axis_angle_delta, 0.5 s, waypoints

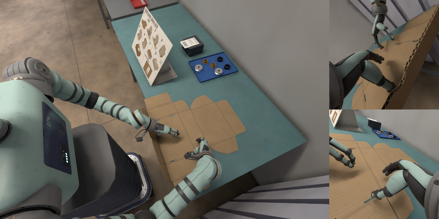R 529 -105 822, -24 36 -90, 85 53 -1, 60, tips 13 3 104, 18 76 105, 3 75 105. L 435 3 808, 24 -13 -96, -84 46 -27, 81, tips 13 10 103, 18 -89 104, 3 -89 106. Base. Camera 323 -265 1589, 17 47 -87, 92 -39 -3

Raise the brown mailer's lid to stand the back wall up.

right position: 1.8 -2.1 0.6; rotation: 0.41 0.55 -0.73 20.2; gripper: 6.0; thumb: 0.0 0.0 0.0; index: 0.0 0.0 0.0; middle: 0.0 0.0 0.0
left position: -0.1 0.1 -1.1; rotation: -0.44 -0.90 -0.01 0.9; thumb: 0.0 0.0 0.0; index: 0.0 0.0 0.0; middle: 0.0 0.0 0.0
base: 0.0 0.0 0.0
